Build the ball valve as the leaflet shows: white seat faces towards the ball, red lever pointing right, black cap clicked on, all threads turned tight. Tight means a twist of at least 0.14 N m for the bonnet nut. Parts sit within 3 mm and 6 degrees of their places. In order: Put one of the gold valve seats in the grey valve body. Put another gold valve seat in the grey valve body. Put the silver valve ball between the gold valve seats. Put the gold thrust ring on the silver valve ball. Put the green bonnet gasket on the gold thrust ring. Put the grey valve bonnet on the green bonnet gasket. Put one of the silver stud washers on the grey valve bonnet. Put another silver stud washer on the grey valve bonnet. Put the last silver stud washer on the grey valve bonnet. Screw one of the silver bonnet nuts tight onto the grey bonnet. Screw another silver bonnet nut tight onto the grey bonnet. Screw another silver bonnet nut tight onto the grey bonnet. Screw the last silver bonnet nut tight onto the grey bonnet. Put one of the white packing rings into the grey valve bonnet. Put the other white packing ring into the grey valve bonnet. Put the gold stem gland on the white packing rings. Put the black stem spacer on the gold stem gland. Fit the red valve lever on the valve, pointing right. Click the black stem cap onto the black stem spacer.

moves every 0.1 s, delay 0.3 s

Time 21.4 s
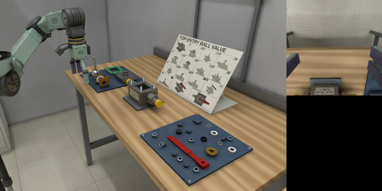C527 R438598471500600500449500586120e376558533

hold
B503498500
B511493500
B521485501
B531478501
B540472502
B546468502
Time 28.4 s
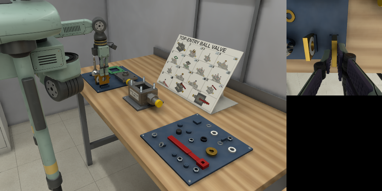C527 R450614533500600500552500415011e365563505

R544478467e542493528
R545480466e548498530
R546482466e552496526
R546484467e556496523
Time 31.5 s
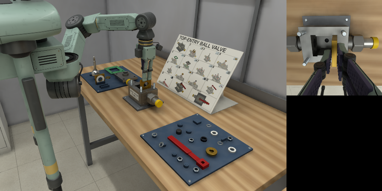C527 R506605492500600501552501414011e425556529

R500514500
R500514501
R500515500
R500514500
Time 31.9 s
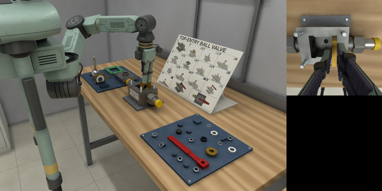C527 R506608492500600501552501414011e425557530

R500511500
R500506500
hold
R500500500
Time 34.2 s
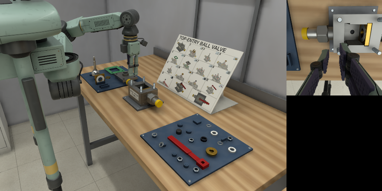C527 R487603508501600501552500414020e404563529

R451505542e456501472
R452505541500500501500e462497471
R453508540e469503475
R457511537e476502478
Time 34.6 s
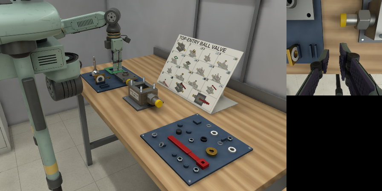C527 R466604526500600501552500414020e381566519

R463514532e481499480
R475515522e488501488
R488516511e494506496
R496515504
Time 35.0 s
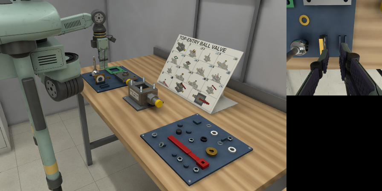C527 R446608543500600500552500414020e366567508

R499512501
R501507500500500500500
hold
hold
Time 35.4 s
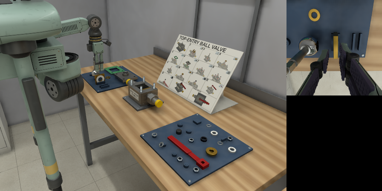C527 R440614547500600500552500414020e362568504

hold
R501504499
R501509499500499500500
R501511500
R500510500
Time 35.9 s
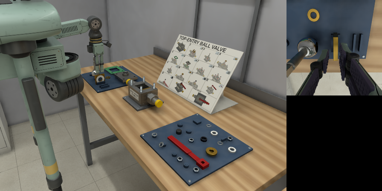C527 R441616547500600500552500414020e362569505

R500508500
R500506500
hold
hold
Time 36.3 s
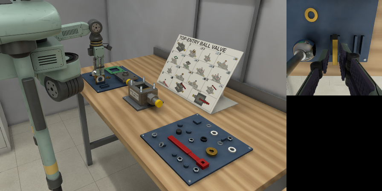C527 R441620547500600500552500415020e362571505

R500500500500500500489
hold
hold
hold
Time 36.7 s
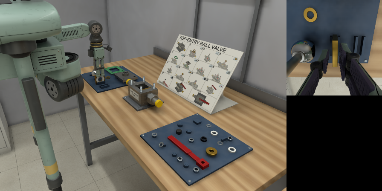C527 R441621547500600500552500415020e362572505

hold
hold
R500490500
R501479499
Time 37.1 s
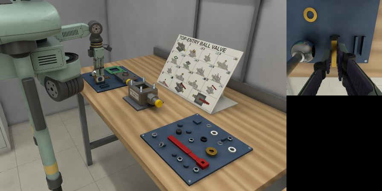C527 R441621547500600500552500415011e362572505

R506472495
R512470490
R524470482
R535472474
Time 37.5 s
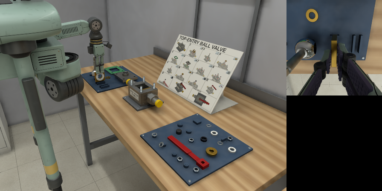C527 R441616546500600500552500415011e362570505

R542476469
R543480468e530490521
R545482466e534495525
R546485466e539499527
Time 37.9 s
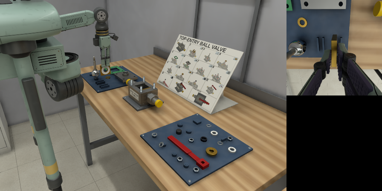C527 R453603537500600500552500415011e369561507

R546486464e544499526
R545488465e547499523
R547490465e549492518
R545494467
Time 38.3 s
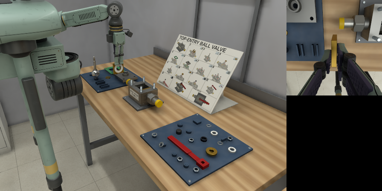C527 R473596523499600500552501415011e384557517

R537500472500500499500
R526506480
R515511489
R506516496
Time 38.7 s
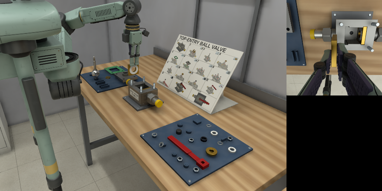C527 R493593508499600500552501415011e405553525

R501518499
R500518500
R500510501
R500503501
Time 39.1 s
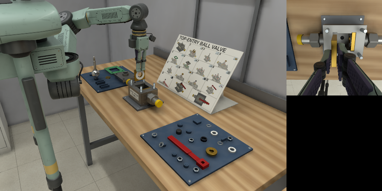C527 R499598503500600501552501415011e413552526

hold
hold
hold
hold
R500500499e502504502
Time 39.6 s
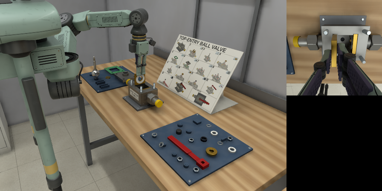C527 R499602503500600500552500415011e412554527

R500501499501499501500e505508505
R500503499e506511506
R500505499e504510505
R500505500e502508504
R500504500
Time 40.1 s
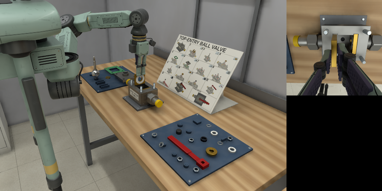C527 R499603503499600501553501415011e413556528

R500503500
hold
hold
hold
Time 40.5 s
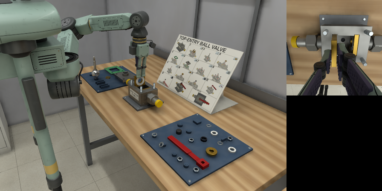C527 R499605503499600501553501415011e414559530

R500504500
R500510500
R500514500
R500514500
R500514500
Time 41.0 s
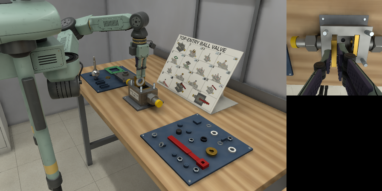C527 R499606503499600501553501415011e414560530

R500513500
R500510500
R500506500
hold
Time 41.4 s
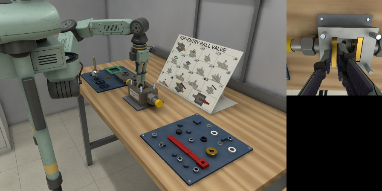C527 R499613503499600501553501415011e414562531

hold
hold
R500500500500500500506
hold
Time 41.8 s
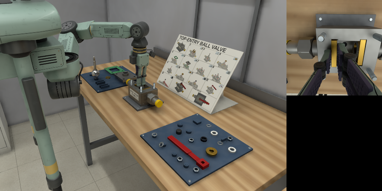C527 R499616503499600501553501415011e414564531

hold
hold
hold
hold
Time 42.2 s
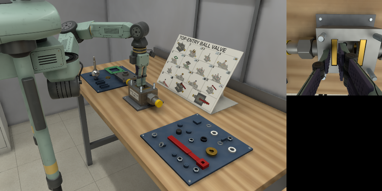C527 R499616503499600501553501415017e414564531

R499491500
R498481502500498500505
R491475507500493500500
R483473514500487500500
R472473525500481500500
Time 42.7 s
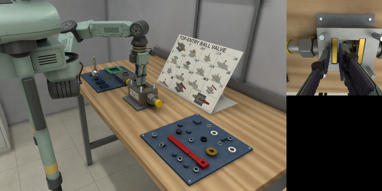C527 R499613503499600501553501415017e414563531

R461476534500476500500
R456480538500473500500
R453483540500471500500
R453485540500471500500
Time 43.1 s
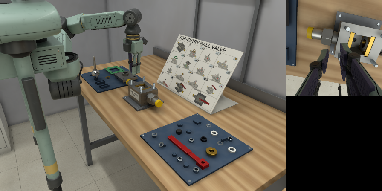C527 R489602511500600501571501430022e404558527

R454487540500472501500
R453488541500471501500
R453489541500471500500e475506484
R453491541500471500500e479508487
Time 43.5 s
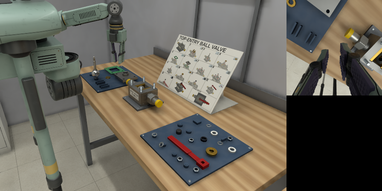C527 R469594529500600500594500466022e384557517

R453494542500471501500e482503486
R456498539501472501500
R460502534501475501500
R473508524501481501500
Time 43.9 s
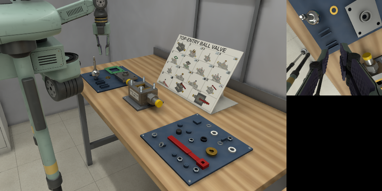C527 R448590546500600499600500509022e372559509

R486512513501488500500
R495514506
R499512502
R501507500500500501500
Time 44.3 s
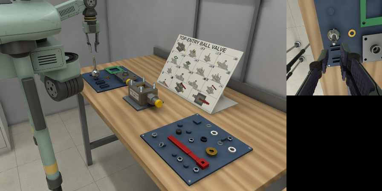C527 R433592559500600500591500541022e367559505

hold
hold
R500500500
R500501500
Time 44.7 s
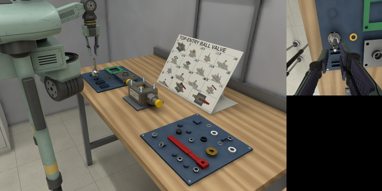C527 R433596560500600500590500544022e366561505

R499505500500497500500
R499510501500495500500
R499513501500496500500
R500516500
R500516500
